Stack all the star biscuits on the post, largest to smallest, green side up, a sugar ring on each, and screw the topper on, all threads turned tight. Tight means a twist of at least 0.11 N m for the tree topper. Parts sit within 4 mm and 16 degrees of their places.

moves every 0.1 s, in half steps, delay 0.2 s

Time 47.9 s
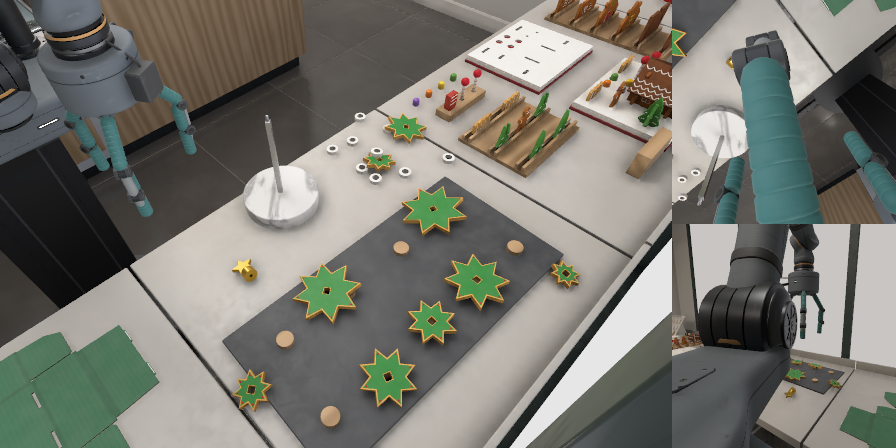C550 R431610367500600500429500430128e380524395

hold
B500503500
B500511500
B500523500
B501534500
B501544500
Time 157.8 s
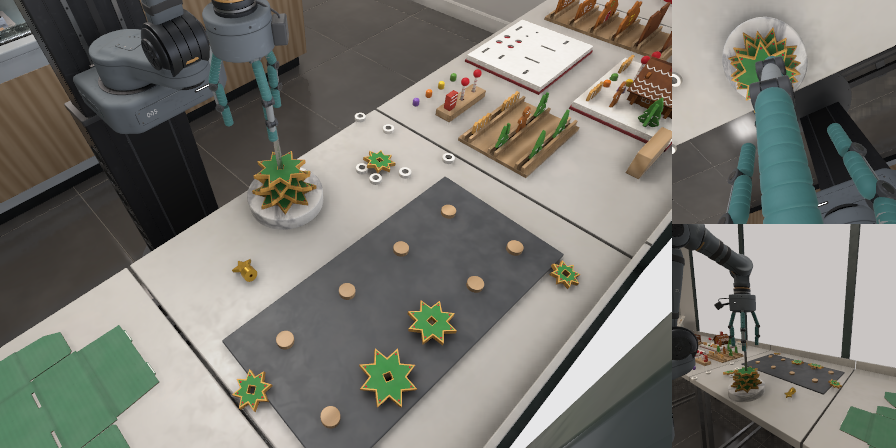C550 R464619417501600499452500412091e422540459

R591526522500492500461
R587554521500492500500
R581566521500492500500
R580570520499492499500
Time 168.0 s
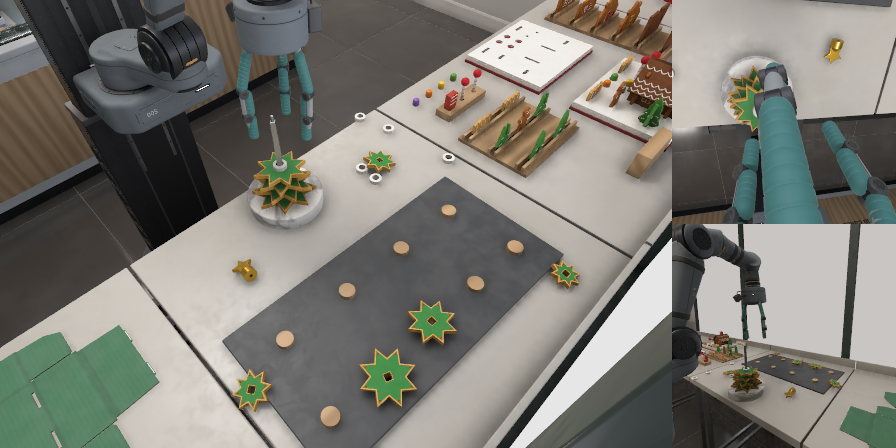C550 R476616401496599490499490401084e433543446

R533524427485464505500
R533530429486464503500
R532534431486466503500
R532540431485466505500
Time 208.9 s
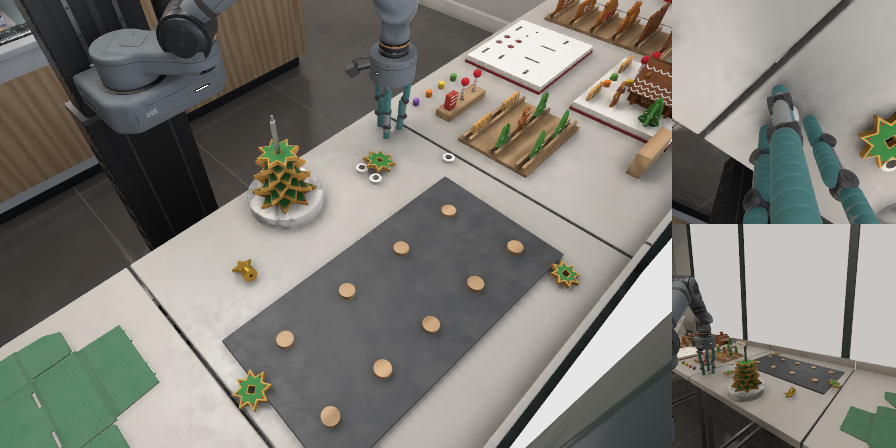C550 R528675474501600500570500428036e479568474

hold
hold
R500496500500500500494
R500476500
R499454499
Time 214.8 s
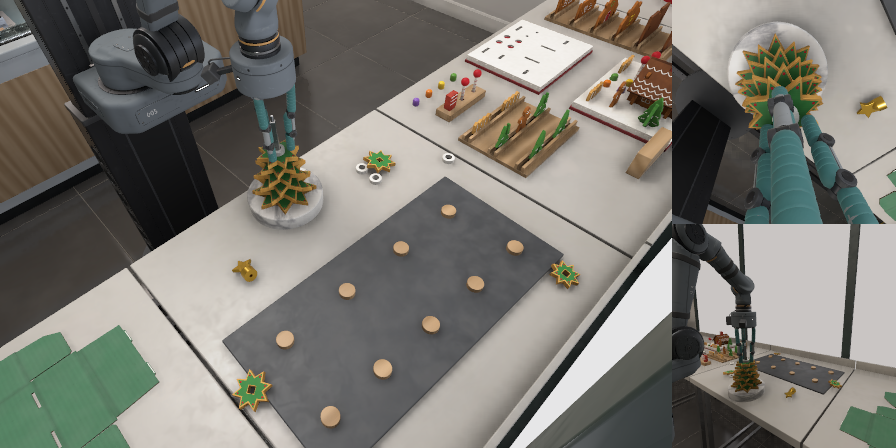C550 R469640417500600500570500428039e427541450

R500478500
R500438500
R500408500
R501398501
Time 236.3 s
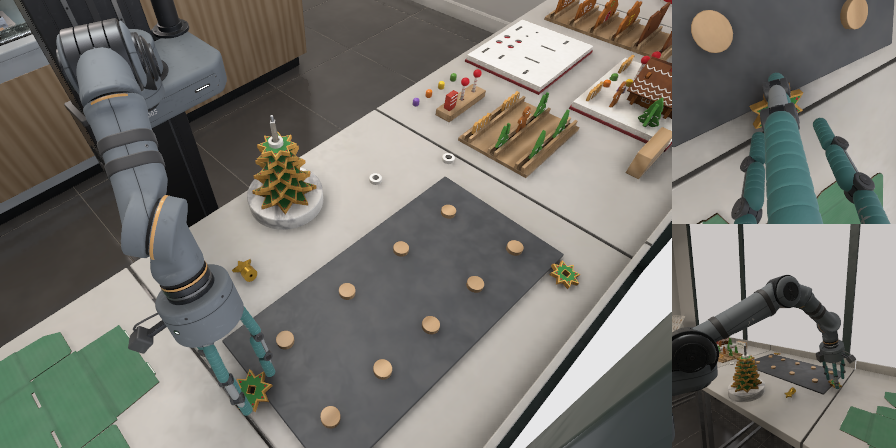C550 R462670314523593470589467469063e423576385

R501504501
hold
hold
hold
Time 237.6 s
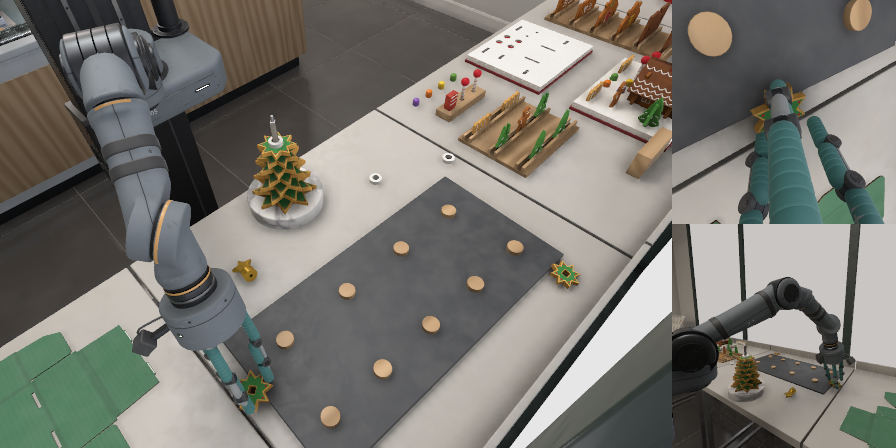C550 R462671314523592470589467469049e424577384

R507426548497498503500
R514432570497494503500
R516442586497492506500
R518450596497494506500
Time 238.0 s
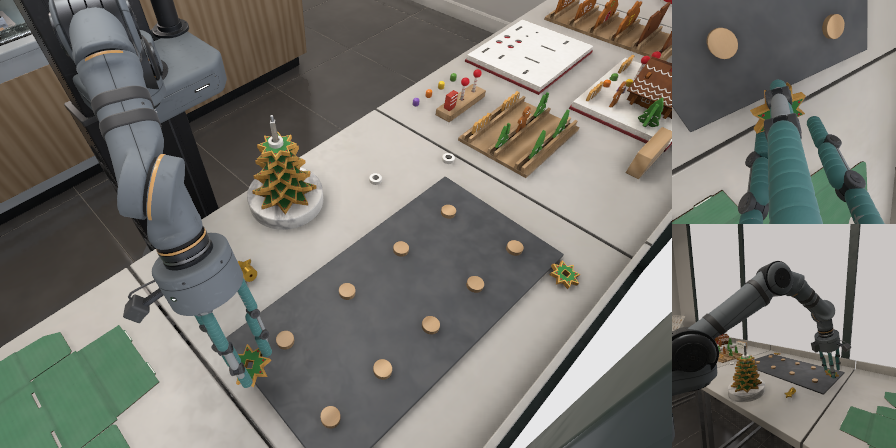C550 R463657321523592468590467471048e423567391

R518452598497494506500
R516450597497492506500e507450589
R518450596497492506500e506456590
R519450597496494507500e499464589
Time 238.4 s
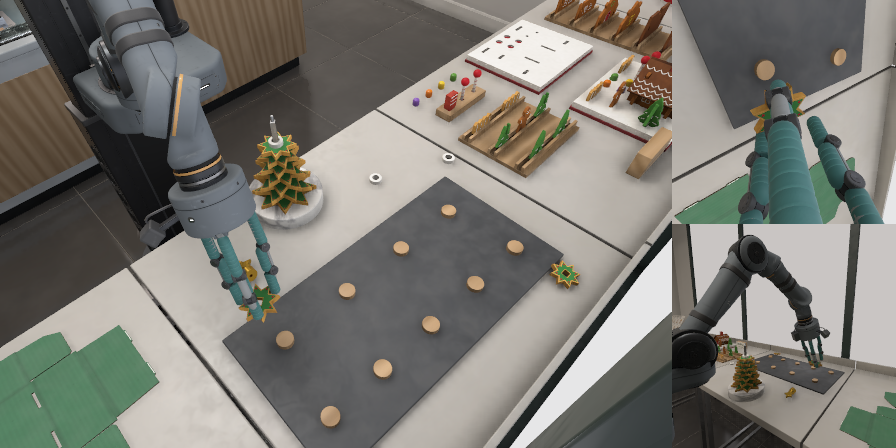C550 R467645341522591466592469477048e423552409

R516450597496494507500e495470588
R516450597497492506500
R518450596497492506500
R518452596496494507500
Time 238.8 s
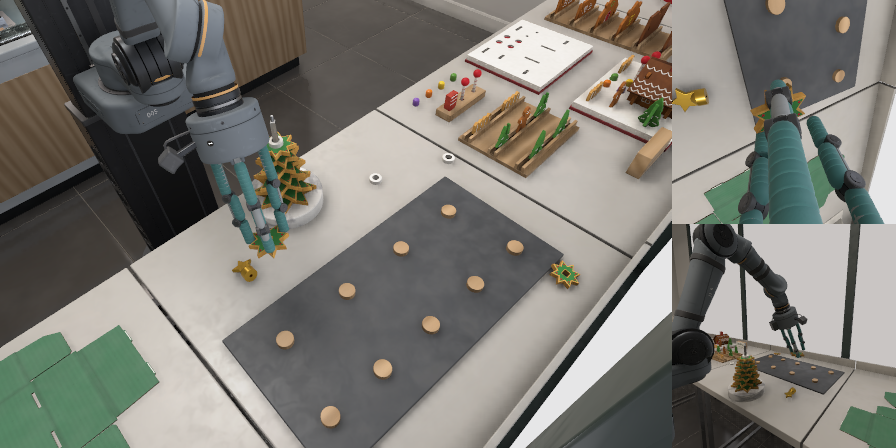C550 R471632365521591463595472484048e421542435

R518452596496494507500
R518450596497494506500
R518450596497494506500
R514458582497494506500
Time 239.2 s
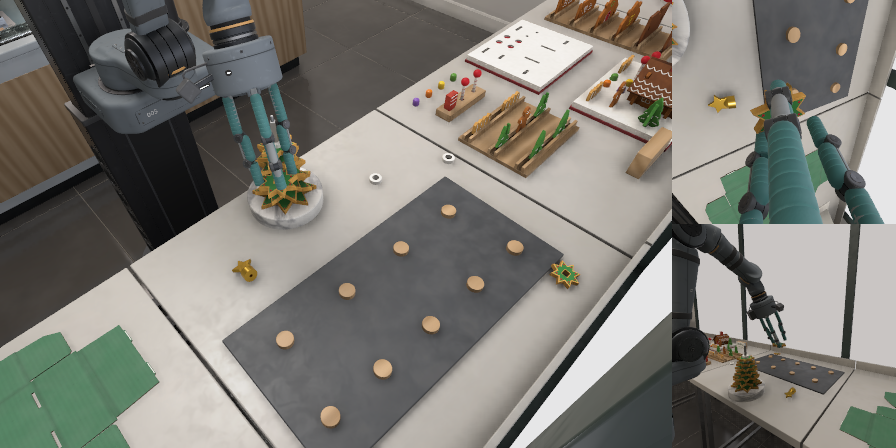C550 R474621386519590460596475490048e417540452

R512470558499496504500
R508484532500498503500
R503494511
hold
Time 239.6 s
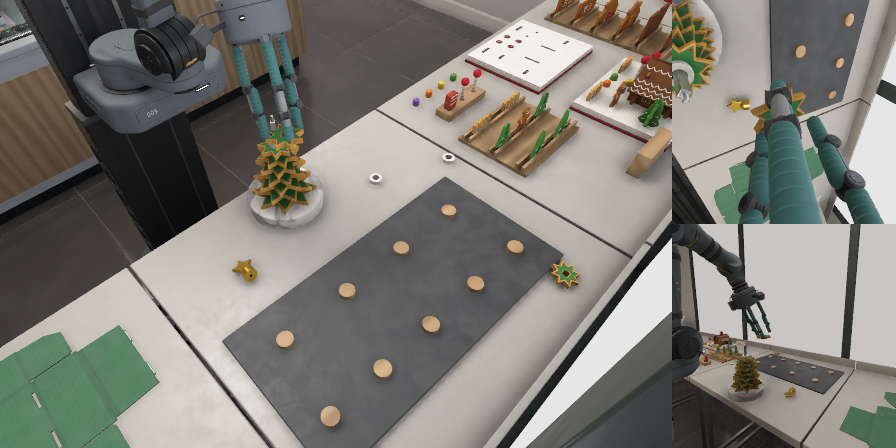C550 R477614399518590459597477493048e414540460

hold
R482500540
R467500576e454506558
R471500566e469506553
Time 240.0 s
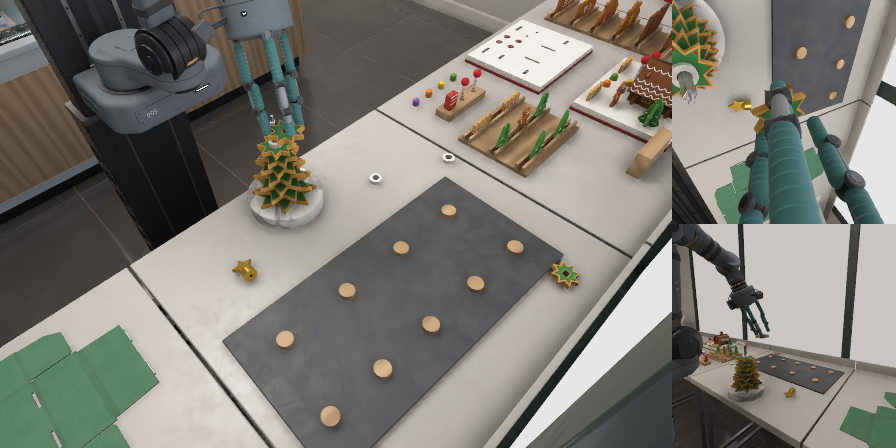C550 R476614400517590460597478493048e414540461

R486504536e496504537
R495510514e521500547
R495508514e531498564
R491504522e520500554
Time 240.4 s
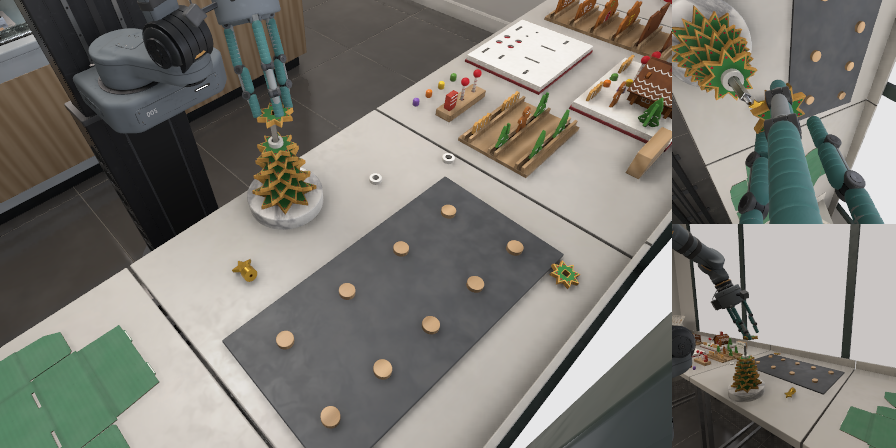C550 R471615412518590460597478493048e409541474

R489504520e506502538
R491506513e501500528
R493508513e504500525
R496506513e503500517
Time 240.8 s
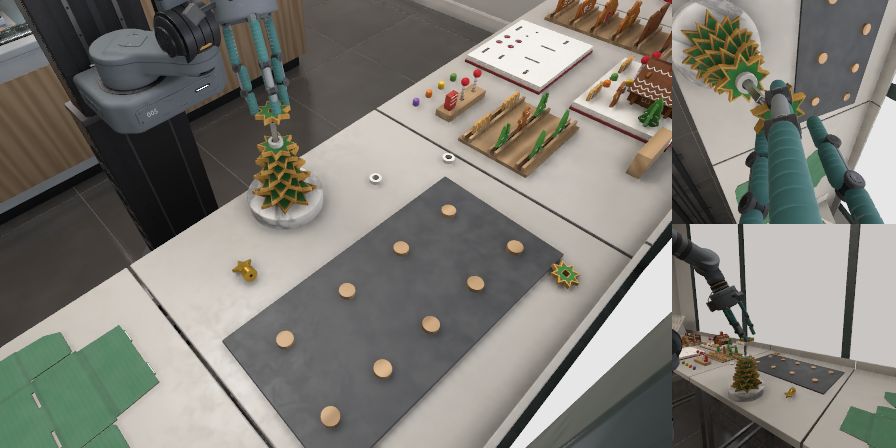C550 R469616416518590459597478493048e412541483

R497502506e502500507
R497510500e504498504
R500520500e507498504
R501524501e509498503
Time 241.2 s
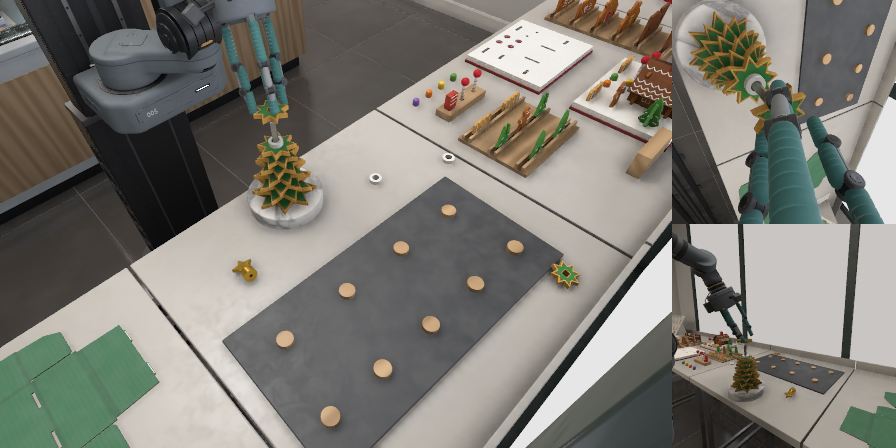C550 R468617418517590460597478493048e412541487

R500522500e509498503
R500512500
hold
R500500500
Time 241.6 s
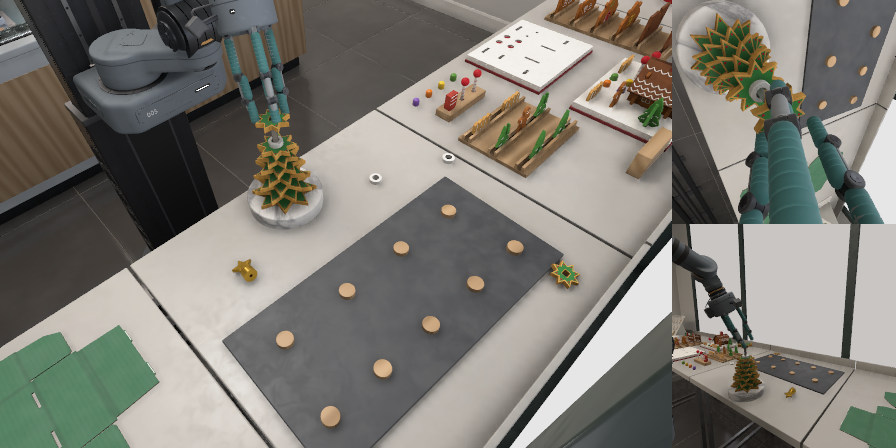C550 R468622418517590460597478493048e414541487

hold
R500504500
R500524500e511498502
R500544500e526496502
R500542500e521496501
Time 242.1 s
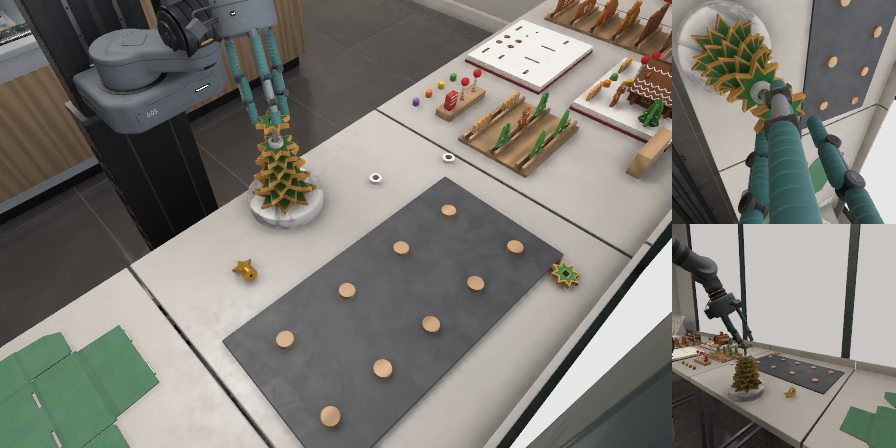C550 R469623418518590459597478493048e414540487

R499528501e514498499
R499512501
hold
R500500500
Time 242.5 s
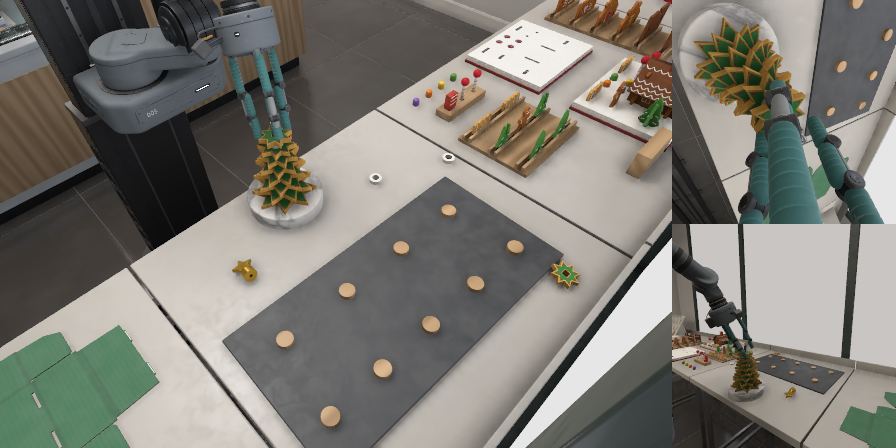C550 R468631418518590460597478493048e419540487

hold
R500500500500498500514
hold
R501500499500500500500
hold
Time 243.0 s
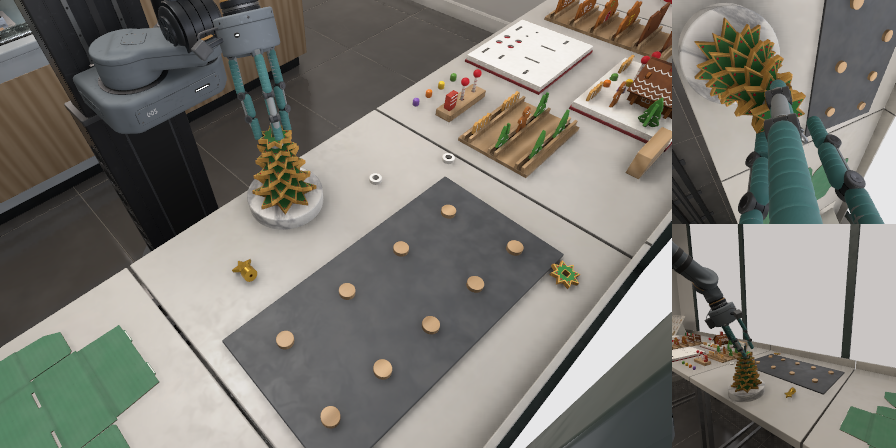C550 R468631418518590460597478494053e419540487

hold
hold
R500496500
R500476500e499500513
R500450500500500500477e494502519
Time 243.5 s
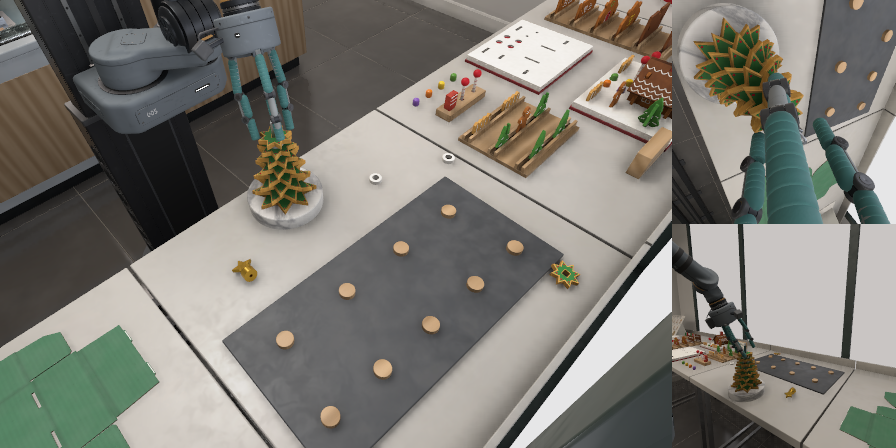C550 R469631418518590460597478494063e419540487

R509428503501502501500
R523420505504506501500
R553450511510516501500
R583494520516524501500
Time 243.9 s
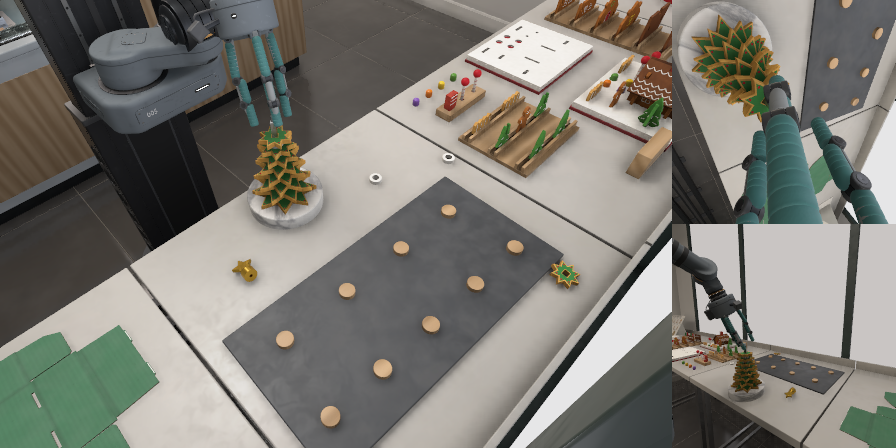C550 R470618418517590460597478492050e418540489

R589538522518526501500
R580564520518528501500
R566578517517528499500
R560584518518526498500
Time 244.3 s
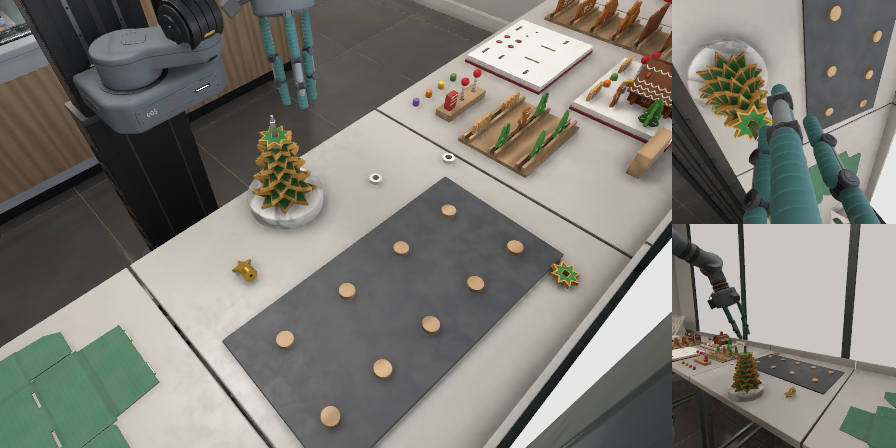C550 R486620422509595469595482473040e434542478

R560586518518526498500
R560586515518526498500
R560588515518526498500
R559586516518526498500
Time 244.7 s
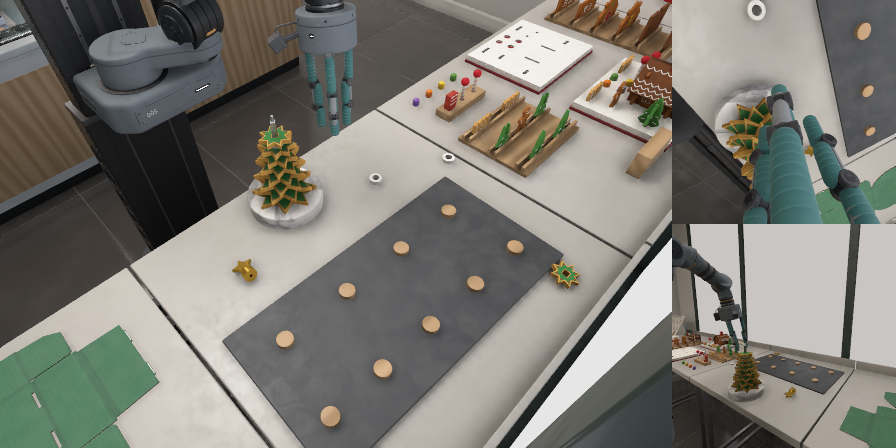C550 R498635426504598479588487454040e447547471

R559586516518526498500e568562465
R557584515517524499500
R544564511513518498500
R527538506508512497500
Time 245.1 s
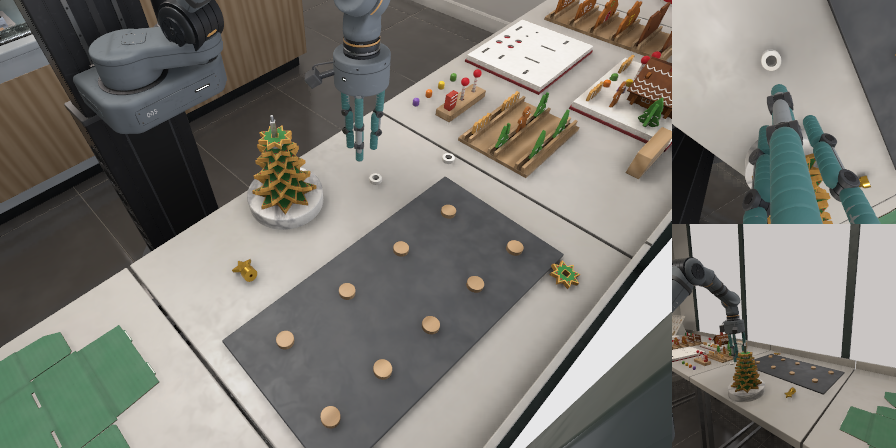C550 R511654429500600493577495436040e463559462

R511516502
R504504501500502497500
hold
hold
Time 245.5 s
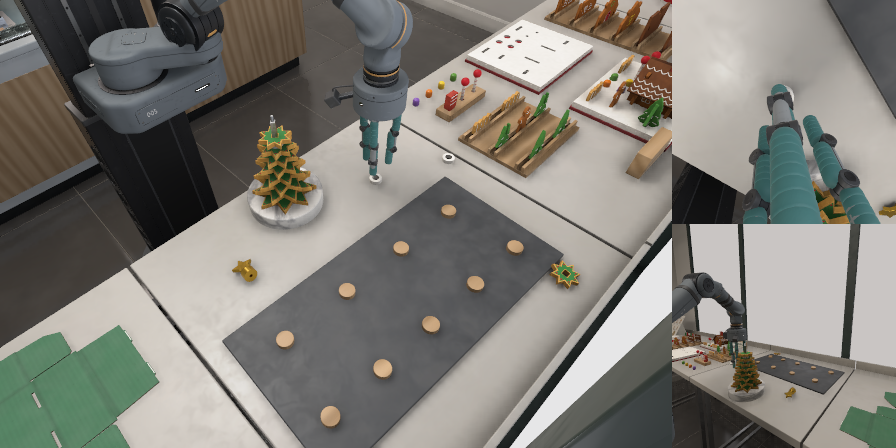C550 R517664431500600500570500429040e470566457

R499524499
R499546499
R500546500
R500536500
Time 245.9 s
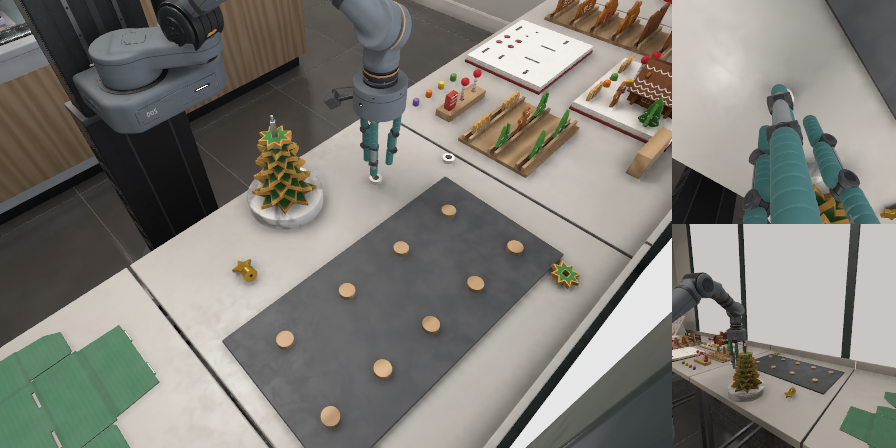C550 R517666431500600500570499429040e471567457

R500524500
R500514500
R500506500
hold
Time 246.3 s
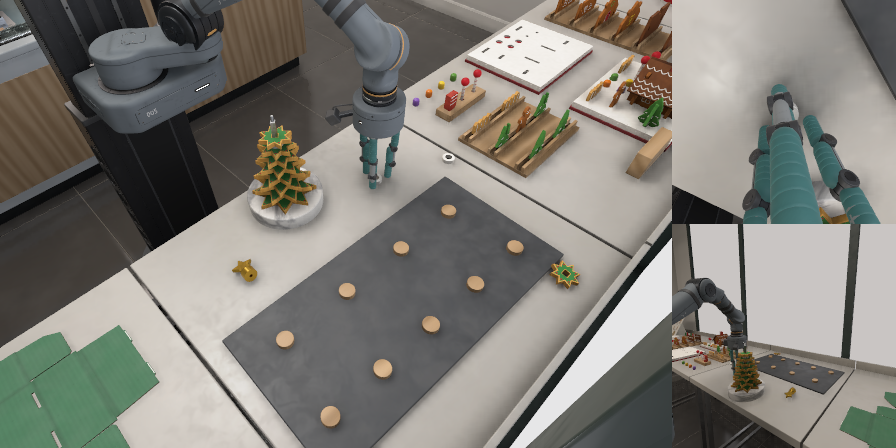C550 R518675431500600500570500428040e473571456

hold
R501500501500500500482
hold
hold
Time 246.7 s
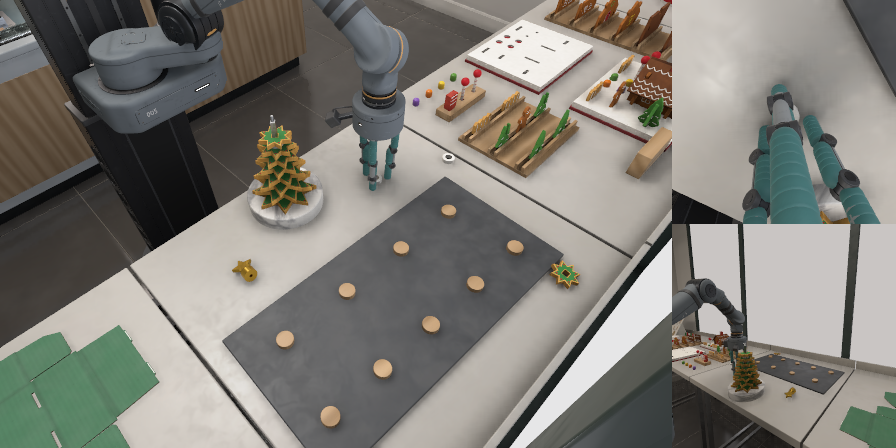C550 R517675431500600500570499428040e473571456

hold
hold
hold
R500496500500500500494
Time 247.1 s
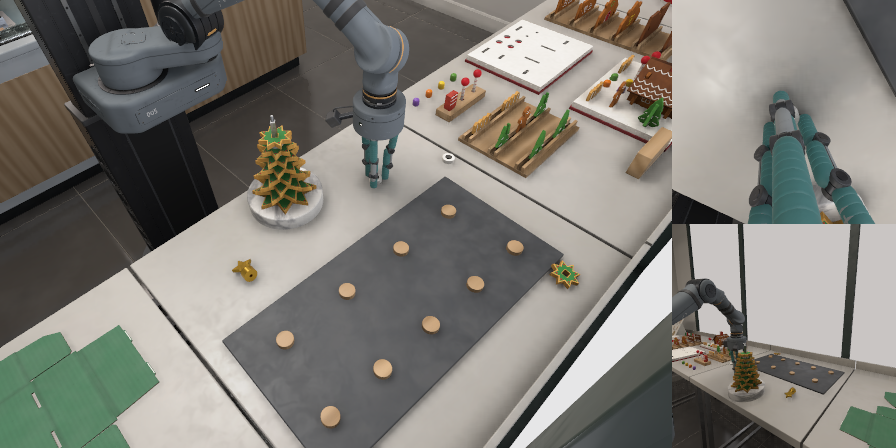C550 R518675431500600500570499428026e473571456

R500476500
R499452499
R490430496500502500500
R477418492500506500500
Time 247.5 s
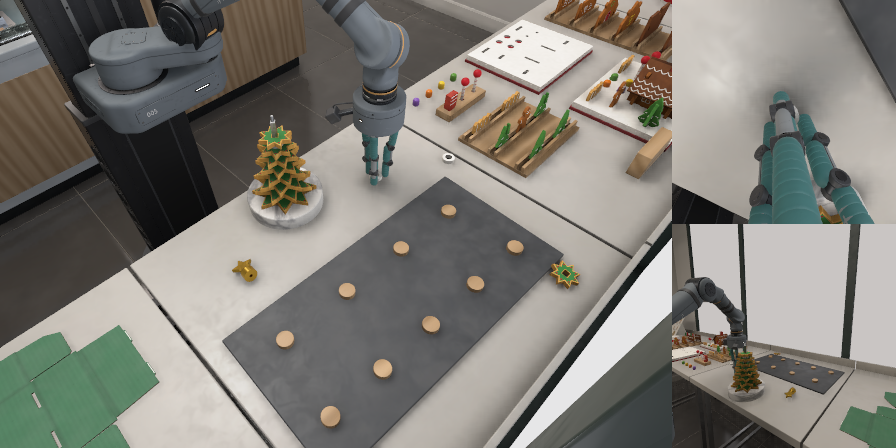C550 R518670431501600500570499429025e472568457

R459416489501512501500
R443418485501516501500
R436418481501518501500
R431418480500518503500
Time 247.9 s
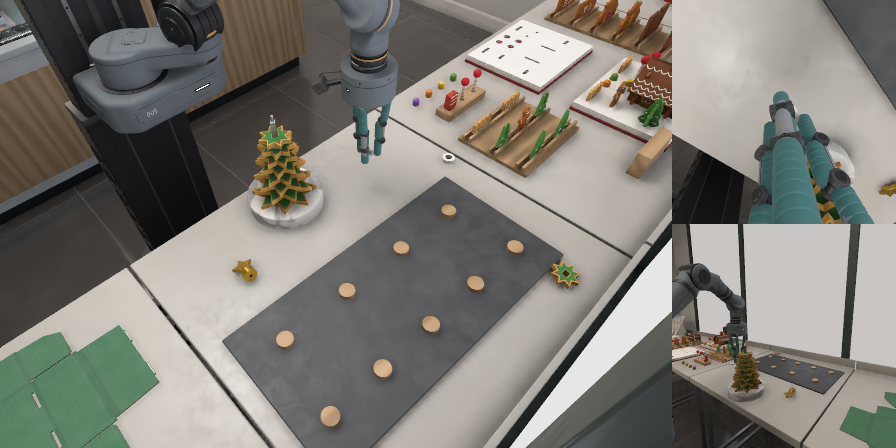C550 R511654429501600499565499424025e465560458

R431420480500518503500
R431422483502518504500e449472510
R433420481503518503500e454478509
R433422481501520501500
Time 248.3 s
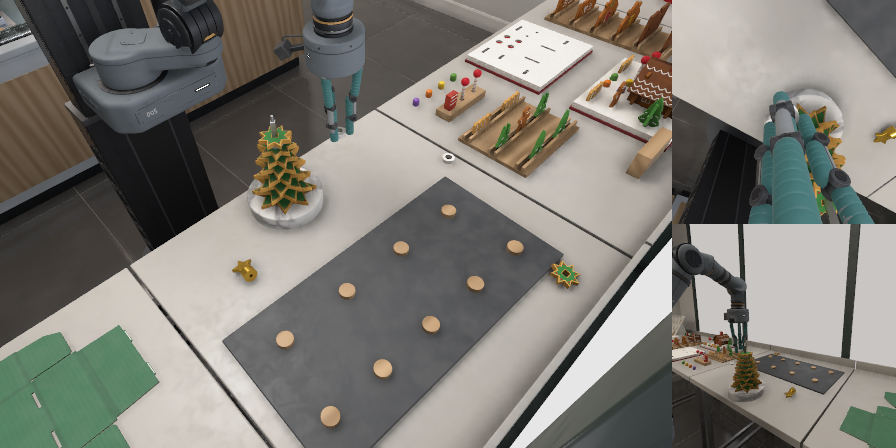C550 R496635425501600499554498416025e451550460

R427428479500520503500
R424440479500518503500
R440466482501514501500
R461488489503508503500
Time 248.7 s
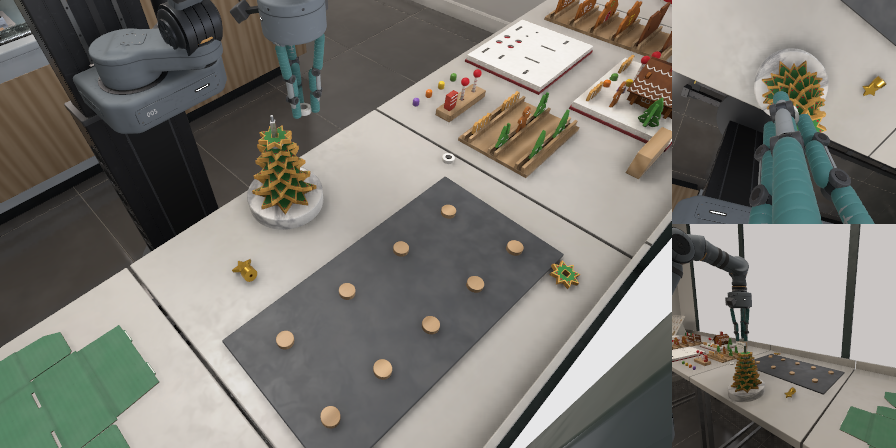C550 R481619421501600499542499409025e440544463

R481500494502504504500
hold
hold
hold
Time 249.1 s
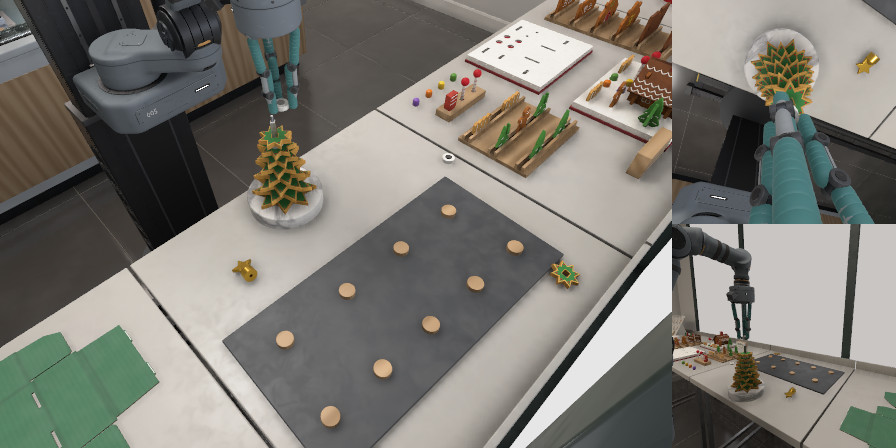C550 R473616418500600500537500407025e435542463

R486508498
R474514495
R477510495
R487506496
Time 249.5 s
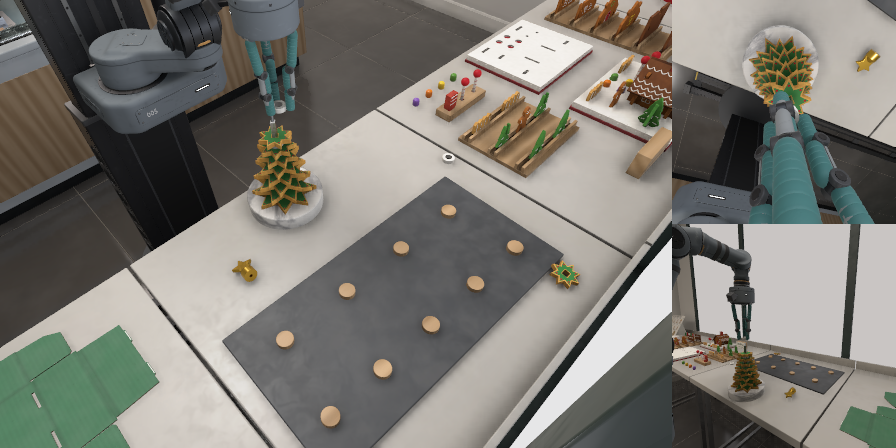C550 R471617418500600500537500407025e434542464

R494504497
R497504497
R497512500
R499520501
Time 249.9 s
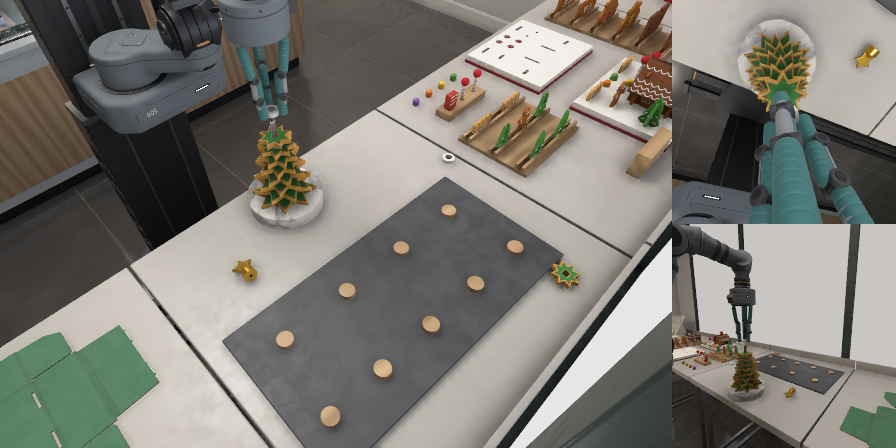C550 R469618418500600500537500407025e433542464

R500524500
R501522499
R500512500
hold
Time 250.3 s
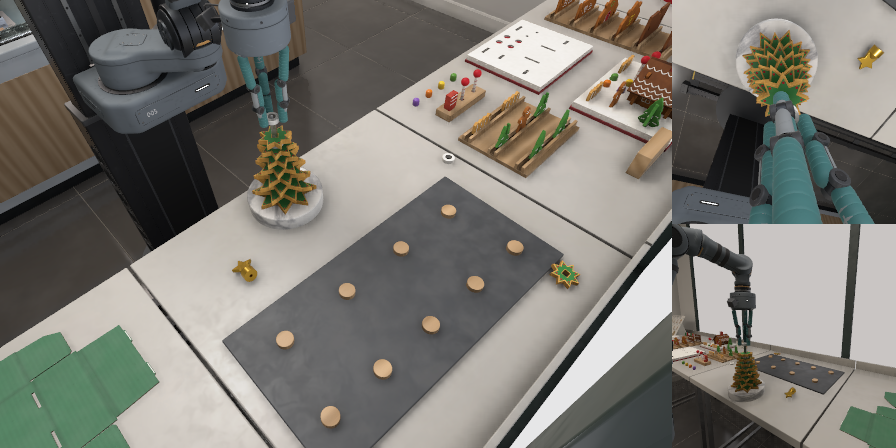C550 R469623418500600500537500407025e433542464

hold
R500516500
R500532500
R500532500
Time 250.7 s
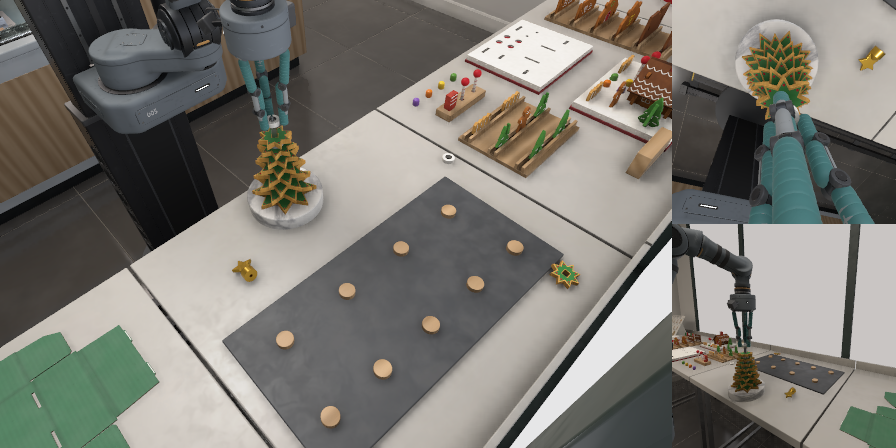C550 R469624418500600500537500407025e433542464

R500522500
R500510500
R500502500
hold
